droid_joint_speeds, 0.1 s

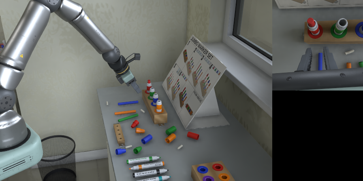R joints -14 36 -12 108 -29 8 -122, 648 5 76, 50 -14 -85, -39 -92 -7, 25. Torso joints 458. Base. Camera -209 -1051 763, 56 69 -46, 77 -64 -2

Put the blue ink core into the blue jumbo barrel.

[1.00, 0.36, 1.21, -0.77, 0.52, 1.49, -0.72, 0.77, 0.000, 0.000, 0.000, 0.00]
